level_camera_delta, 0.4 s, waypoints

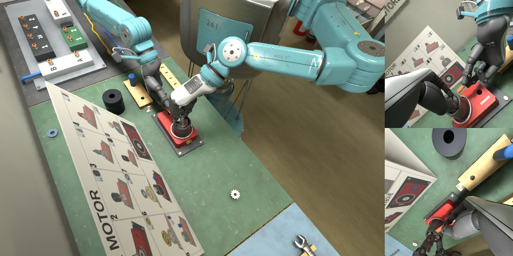R -33 537 423, 57 18 -80, -4 98 19, 0, tips 15 40 124, 16 53 126, 7 44 63. L 7 525 382, -9 99 -6, 84 11 52, 5, tips 15 -33 125, 16 -60 126, 7 -45 66. Base. Camera 621, 6 84 54, 100 -8 0

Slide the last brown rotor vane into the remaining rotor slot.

R488489517500500500500t501509497i502490497m500501499 L500500500500500500502t500501500i500499500m500501504 B500500500
